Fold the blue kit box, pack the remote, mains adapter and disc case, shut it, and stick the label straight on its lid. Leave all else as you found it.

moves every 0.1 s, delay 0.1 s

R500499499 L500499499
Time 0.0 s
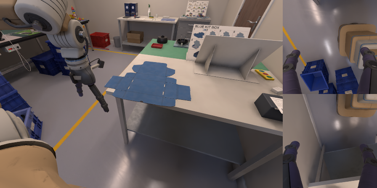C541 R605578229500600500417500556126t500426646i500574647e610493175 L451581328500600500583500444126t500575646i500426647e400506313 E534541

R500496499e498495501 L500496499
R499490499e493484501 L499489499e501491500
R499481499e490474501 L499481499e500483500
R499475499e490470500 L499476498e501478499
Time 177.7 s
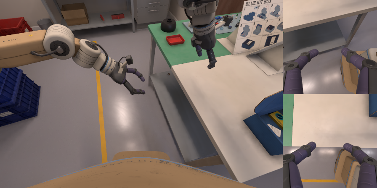C557 R563582342545589510524499403059t500462646i500538647e559500288 L499600323574567500500500400049t500533646i500467647e401544292 E500556

B547520483
B547520483
B546519483
B547519483
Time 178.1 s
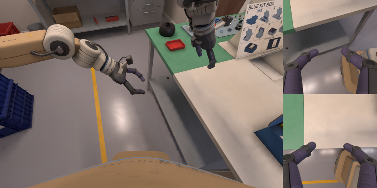C556 R563581342545589510524499403059t500462646i500538647e558500291 L499600323574567500500500400049t500533646i500467647e400544295 E500556

B547520483
B544519484
B544519484
B543518484
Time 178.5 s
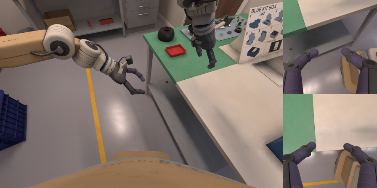C556 R563581342545589510524499403059t500462646i500538647e558500289 L499600323574567500500500400049t500533646i500467647e401544292 E500556

B542517485
B540516486
B538516486
B536516487
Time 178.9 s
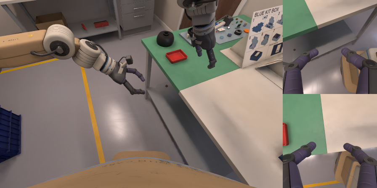C557 R563582342545589510524498403059t500462646i500538647e558500290 L499600323574567500500500400049t500533646i500467647e400544295 E500556

B535515487
B533514488
B530513489
B527512490
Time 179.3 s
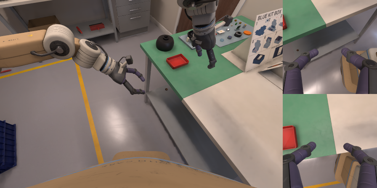C557 R563582342545589510524498403059t500462646i500538647e558500290 L499600323574567500500500400049t500533646i500467647e400544294 E500556

B526511491
B523509492
B521508492
B518508493
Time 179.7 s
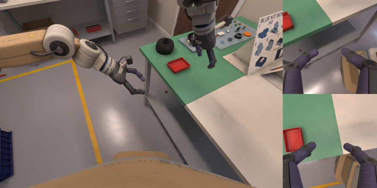C557 R563582342545589510524499403059t500462646i500538647e558500290 L499600323574567500500500400049t500533646i500467647e400544295 E500556

B515507494
B512505496
B509504497
B507503498
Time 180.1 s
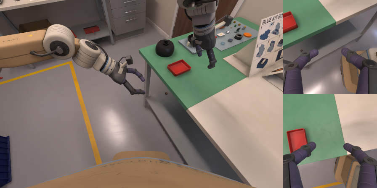C557 R563581342545589510524499403059t500462646i500538647e558500290 L499600323574567500500500400049t500533646i500467647e400544295 E500556

B504502498
hold
B502503497
B505507495
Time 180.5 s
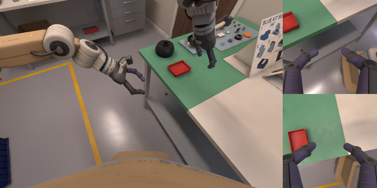C556 R563581342544589510524499403059t500462646i500538647e558500291 L499600323574567500500500400049t500533646i500467647e400544295 E500556

B509512491
B512516488
B515520484
B518524481
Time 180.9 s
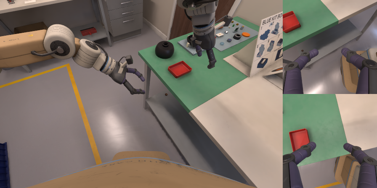C556 R563582342544589510524498403059t500462646i500538647e557500291 L499600323574567500500500400049t500533646i500467647e400544295 E500556

B521529478
B525533475
B527535473
B530538470
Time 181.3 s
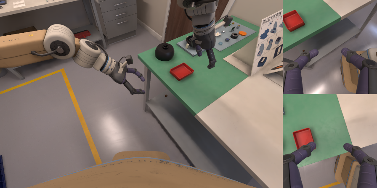C556 R563582342544589510524499403059t500462646i500538647e559500290 L499600324574567500500500400049t500533646i500467647e401544293 E500556

B533542467
B535545465
B536547463
B538550461
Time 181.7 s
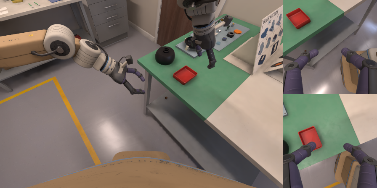C556 R563582342545589510524499403059t500462646i500538647e558500291 L499600323574567500500500400049t500533646i500467647e400544295 E500556

B542553458
B543554457
B545556456
B546558455
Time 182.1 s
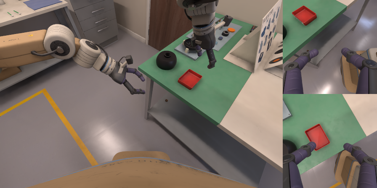C556 R563582342544589510524499403059t500462646i500538647e558500291 L499600324574567500500500400049t500533646i500467647e400544295 E500556

B546559454
B546558454
B549561452
B549561452
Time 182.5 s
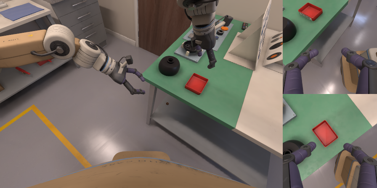C556 R563582342544589510524499403059t500462646i500538647e560500290 L499600324574567500500500400049t500533646i500467647e402544291 E500556

B547560453
B548560453
B547559453
B546558454
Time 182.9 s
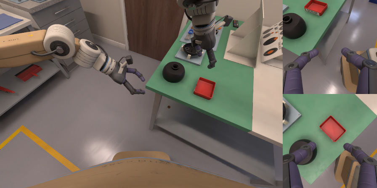C556 R563582342545589510524499403059t500462646i500538647e560500289 L499600323574567500500500400049t500533646i500467647e402544291 E500556

B546558454
B544556456
B542553459
B541551460
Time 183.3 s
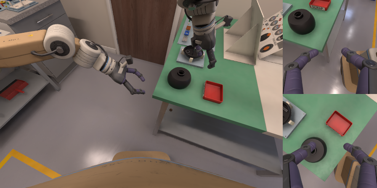C556 R563582342545589510524499403059t500462646i500538647e558500291 L500600323574567500500500400049t500533646i500467647e401544295 E500556

B539550460
B537548462
B535544466
B533542468
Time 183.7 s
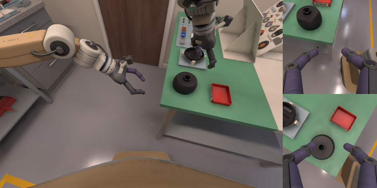C556 R563581342545589510524499403059t500462646i500538647e560500290 L500600323574567500500500400049t500533646i500467647e402544292 E500556

B530539470
B527535472
B524531475
B521527479
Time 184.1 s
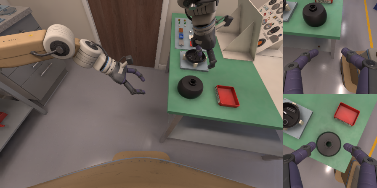C557 R563582342545589510524499403059t500462646i500538647e558500290 L500600323574567500500500400049t500533646i500467647e400544295 E500556

B517524482
B514520485
B512515488
B509511491
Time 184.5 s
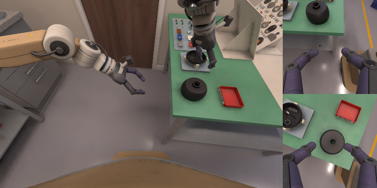C556 R563581342545589510524499403059t500462646i500538647e559500290 L500600323574567500500500400049t500533646i500467647e400544295 E500556

B505507495
hold
hold
hold
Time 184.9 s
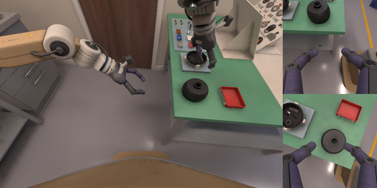C556 R563581342545589510524499403059t500462646i500538647e558500290 L499600323574567500500500400049t500533646i500467647e400544295 E500556

hold
hold
hold
hold
B501501501
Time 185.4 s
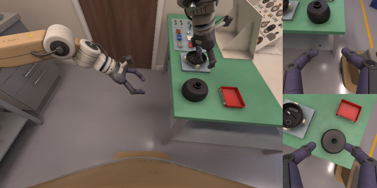C556 R563582342545589510524499403059t500462646i500538647e558500291 L499600323574567500500500400049t500533646i500467647e400544295 E500556

B505504504
B512509510
B520516518
B527522524
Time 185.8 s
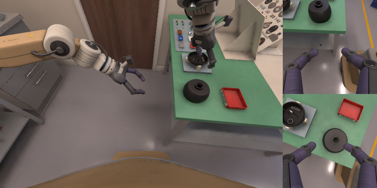C556 R563582343544589510524499403059t500462646i500538647e555500294 L499600324574567500500500400049t500533646i500467647e397544297 E500556

B532526528
B537530533
B538531534
B538531533
